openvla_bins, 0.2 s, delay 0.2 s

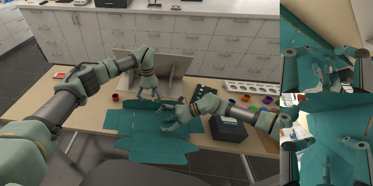R 105 135 667, -81 37 45, 47 87 12, 65, tips 0 -41 144, 34 20 144, -36 21 144. L 61 36 715, 16 83 53, 32 -55 77, 44, tips 0 30 133, 26 -15 133, -26 -15 132. Base. Camera 611, 0 -70 -71

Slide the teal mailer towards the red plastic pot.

128 128 128 128 128 128 170 128 128 128 128 128 128 128 128 128 131 135 132 127 116 120 79 128 128 128 128 128 128 128 128 128 128 128 128
